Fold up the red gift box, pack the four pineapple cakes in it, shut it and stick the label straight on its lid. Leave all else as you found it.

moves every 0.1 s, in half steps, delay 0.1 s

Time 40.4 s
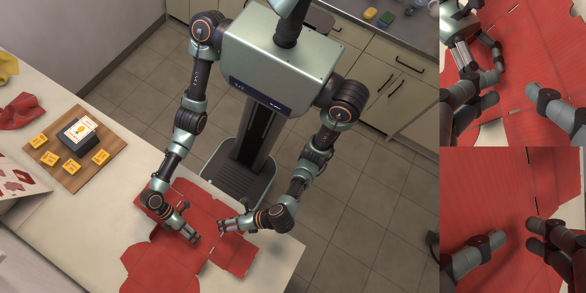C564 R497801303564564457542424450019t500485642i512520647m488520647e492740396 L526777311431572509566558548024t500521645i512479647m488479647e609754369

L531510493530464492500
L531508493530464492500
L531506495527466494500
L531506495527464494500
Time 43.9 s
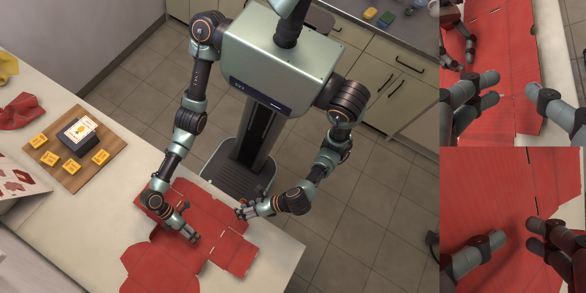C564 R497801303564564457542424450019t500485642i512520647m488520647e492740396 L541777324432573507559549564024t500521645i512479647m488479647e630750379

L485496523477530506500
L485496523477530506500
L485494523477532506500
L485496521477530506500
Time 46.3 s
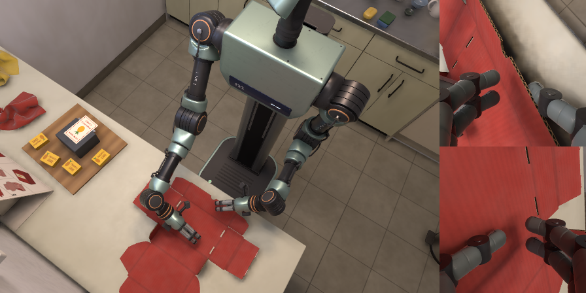C564 R497801303564564457542424450019t500485642i512520647m488520647e492740396 L524794331431571513572565525026t500523646i512479647m488479647e606753391

L479470466
L478474464t500496499
L477480458
L480486454t500494499
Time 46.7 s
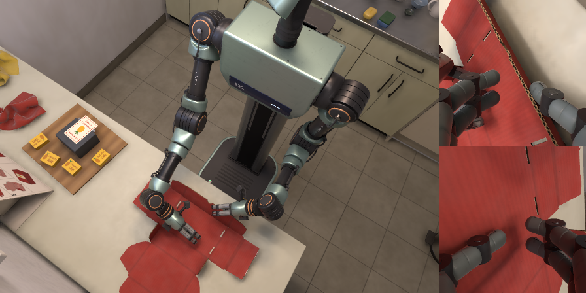C564 R497801303564564457542424450019t500485642i512520647m488520647e492740396 L520788325431571513572565525029t500525646i512479647m488479647e602754385

L484492451t500493498
L488498450
L489506448t500494498
L492514451t500495499
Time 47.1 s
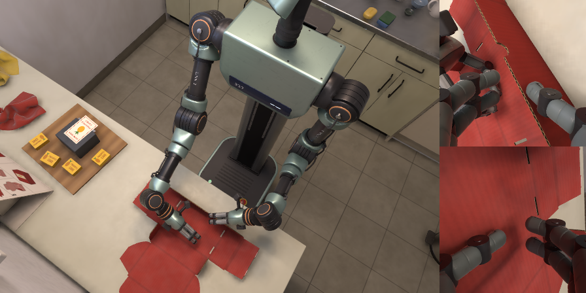C564 R497801303564564457542424450019t500485642i512520647m488520647e492740396 L517786316431571514572565525025t500522645i512479647m488479647e600754376

L493524454t500496499
L494530456
L495534461t500499500
L492534470t500501500
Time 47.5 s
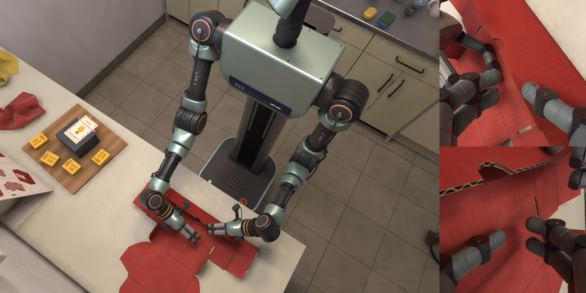C564 R497801303564564457542424450019t500485642i512520647m488520647e492740396 L516791309431571514572565525021t500518644i512479647m488479647e599754367

L497518476t500502501
L504486489t500505502
L511454499t500506503
L514434510t500505502
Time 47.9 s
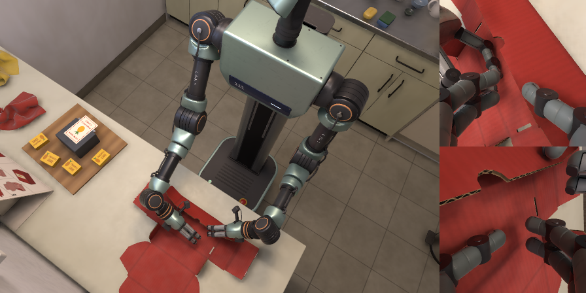C564 R497801303564563457542424450019t500485643i512520647m488520647e492740395 L517789307431571514572565525022t500519645i512479647m488479647e600754365

L521436515504494499500t500504501
L526454512513484498500t500502500
L530476503521474494500t500500499
L530494497525468493500
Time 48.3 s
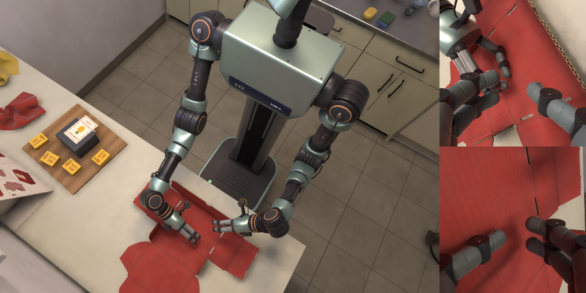C564 R497801302564564457542424450019t500485643i512520647m488520647e492740396 L522778310431571512570563534026t500523646i512479647m488479647e604754367

L531504495528466492500t500499500
L531508495527466494500
L531508493530464492500
L531508493530464492500
